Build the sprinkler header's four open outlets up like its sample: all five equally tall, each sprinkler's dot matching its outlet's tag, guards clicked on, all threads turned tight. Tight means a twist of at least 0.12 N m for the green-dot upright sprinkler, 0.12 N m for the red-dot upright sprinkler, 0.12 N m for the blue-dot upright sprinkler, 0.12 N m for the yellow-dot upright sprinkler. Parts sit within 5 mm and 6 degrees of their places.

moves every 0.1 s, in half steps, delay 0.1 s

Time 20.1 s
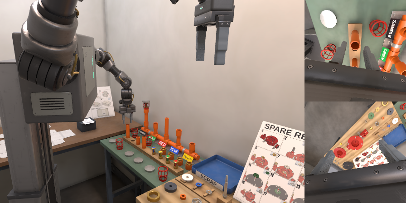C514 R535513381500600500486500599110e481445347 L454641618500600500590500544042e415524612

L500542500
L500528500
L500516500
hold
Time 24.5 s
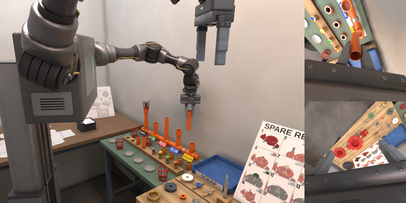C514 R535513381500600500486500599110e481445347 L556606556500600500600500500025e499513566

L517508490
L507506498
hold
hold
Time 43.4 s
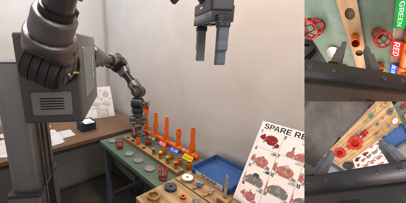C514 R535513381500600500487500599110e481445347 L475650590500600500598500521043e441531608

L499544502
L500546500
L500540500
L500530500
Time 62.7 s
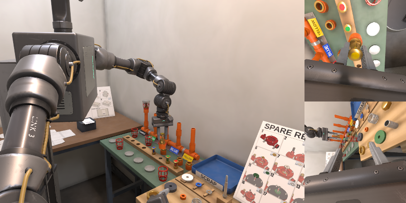C514 R516627403528531591540582460066e453567311 L513629530501600500403501474029e487536579

R477508570502488464500 L460442440499462502500e542432457
R474506571504488465500 L462450447500468503500e537448458
R474504571502490464500 L468460453499474502500e530458460
R473502572502490464500 L475478466499480502500e522468467
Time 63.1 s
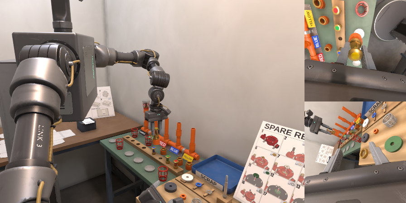C514 R511629419526522594564569466066e453576318 L504617518501600501414501450029e495523572

R472498571501490466500 L486492479499488502500e515478476
R472496571502490464500 L493498490500494500500
R471496568502492464500
R470492567502492464500
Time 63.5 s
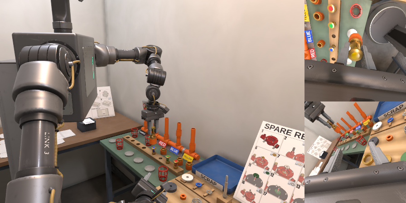C514 R505629435524514596583549472066e453585325 L500614513500600500419501441029e499518566

R467492568502492464500 L500500500
R466490565502492464500
R465488564502492464500
R468486556502494467500
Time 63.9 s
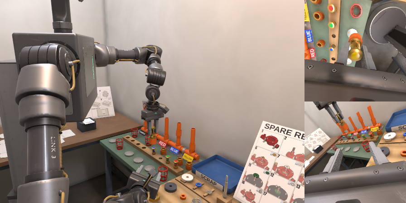C514 R498627449521507598594525478066e453591333 L500614513501600500419501441029e499518566

R471488548502496471500
R477490538501496478500
R484492525501498486500
R490496513502498491500
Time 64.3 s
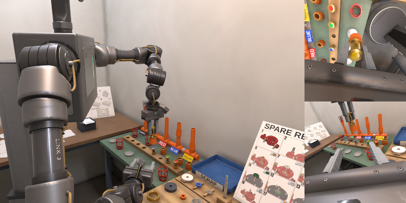C514 R492624460518501598598504482066e453596340 L501614513501600500419501441029e499518566

hold
R500500500500500500500
hold
hold
R502500511 L500498500500488500500
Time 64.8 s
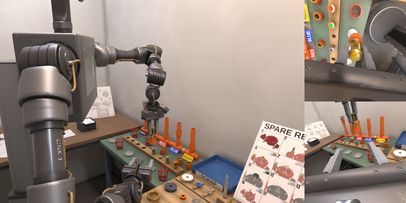C514 R491624462518500598598500482066e453596341 L501614513501600500419501441029e499518566

R504500528 L500500500500474500500
R507500548 L500500500500456500500
R512500564 L499500502500442500500
R514500581 L499498502500434500500
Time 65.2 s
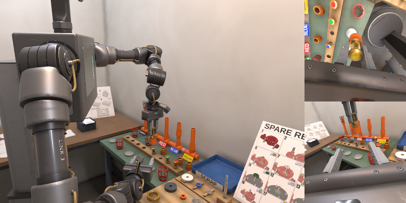C514 R492624468518500598598500482066e455599346 L501614512501600501432501427029e499518566

R516502592 L500498500498434499500
R517500600 L500500500498444499500e499498502
R517500600 L500500500499458502500
R518500599 L500500500499476502500
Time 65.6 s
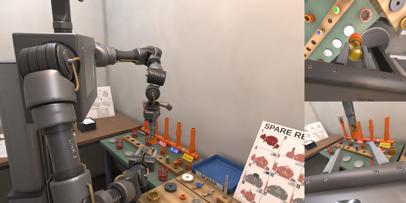C514 R496624487517500598598500483066e460604363 L500614513501600501472501404029e498519567

R520500597 L500500500500492500500
R516500589
R512500577
R510500560 L498498499
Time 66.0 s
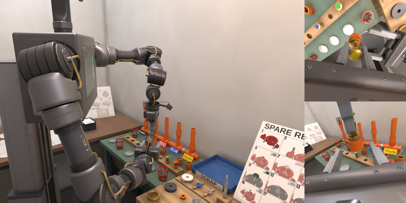C514 R500624508517500598598500483066e465606383 L501614513500600500483500401029e498519567

R508498543e520494540
R504498521e520494517
Re509496504
R500500500
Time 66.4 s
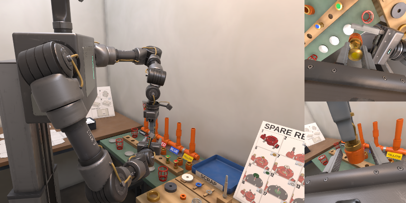C514 R502624518517500598598500483066e468605392 L500614513500600500483500402029e498519567

R498500499500500500466
hold
hold
hold
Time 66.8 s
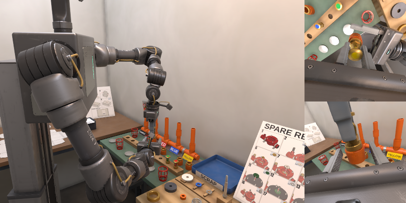C514 R501624518517500598598500483061e469605392 L500614513500600500483500402029e498519567

hold
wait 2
R500500500500500500493
R500500500500500500504
L500500500500512500500
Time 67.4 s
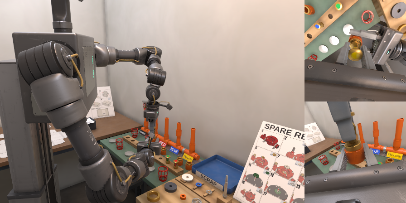C514 R501624518517500598598500483038e469605392 L500614513500600500483500402029e498519567

L500500500500530500500
L500498500500550500500
L500498500500568500500
Re501500498 L500500500500588500500e504492495
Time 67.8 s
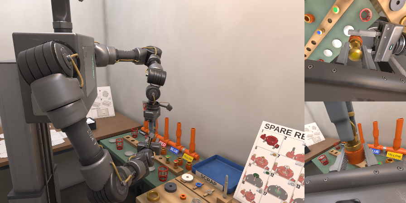C514 R501624518518500598598500482038e469605392 L501614513500600500462500408029e498519567

L500500500500602500500
L500498500503608500500
L500498500503610500500
L500500500503608500500e505490494
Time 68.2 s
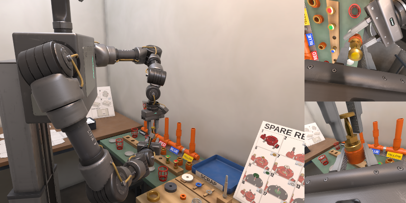C514 R502624518518500598598500482038e469605392 L501614513500600500410500456029e499518567

L500500500501608498500
L500498500501610498500
L500498500501612498500
L500500500501610498500e504492495
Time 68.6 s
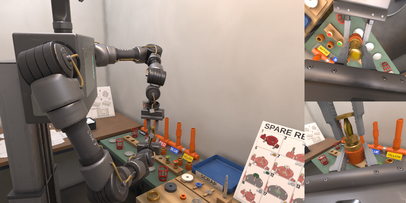C514 R502624518518500598598499482038e469605392 L501614513500600500406500535029e499517566

L500500500501610498500
L500498500501610498500
L500498500502610501500e502490497
L500500500502610501500
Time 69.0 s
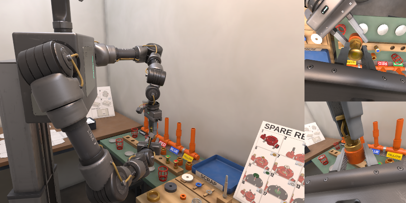C514 R501624518517500598598499483038e469605392 L501614513501600500462500593029e499515565

L500500500500610500500
L500500500501610498500e501490498
L500498500503610500500
L500498500503608500500
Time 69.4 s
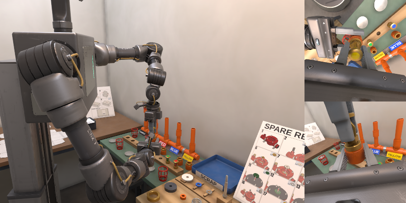C514 R501624518518500598598500482038e469605392 L501615513501600500543500590029e500514565

L500498500503608500500
L499500502503610500500e502492497
L499500502501610498500
L502498501501612498500e503488492
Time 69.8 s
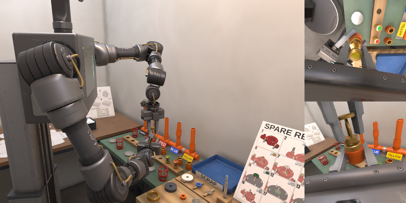C514 R501624518518500598598499482038e469605392 L500615512500600500595500531029e500513564

L502498501501612498500
L500500500501608498500
L500500500501606498500
L500498500501600498500e502494494
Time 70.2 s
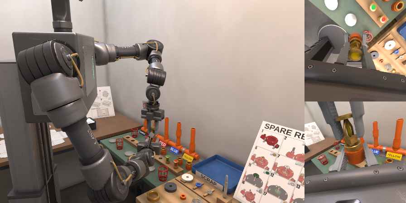C514 R502624518518500598598499482038e469605392 L500615513500600500587500450029e500511563

L502498501501586498500
L501498498498568499500
L501498498500550500510
L500500500500528500500
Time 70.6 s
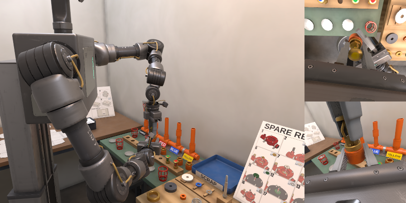C514 R502624518518500598598500482038e469605392 L500615513500600501540501408029e501510562

Le500494500
L500500500498502499500
hold
L498500499
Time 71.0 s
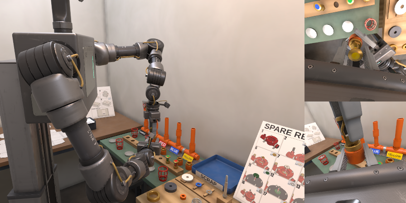C514 R501624518517500598598500483038e469605392 L501615513501600501527500404039e501510562

hold
hold
L498500499500484500500
L498500499500464500500
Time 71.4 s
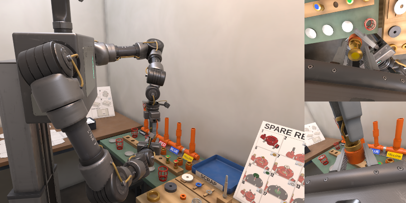C514 R501624518517500598598500483038e469605392 L501615513501600500529500404039e501510562

L498500499500444500500
L500498500500428500500
L500498500500410500500e500502500
L500500500500398500500
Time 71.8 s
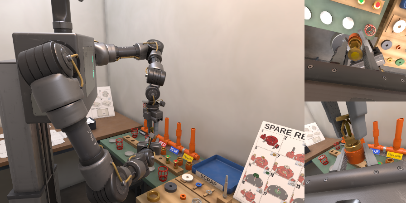C514 R501624518517500598598500483038e469605392 L500615513500600501569500427039e501511563

L498500499498392499500
L498500499498390499500e497504508
L499500502500390500500
L500500500500392500500
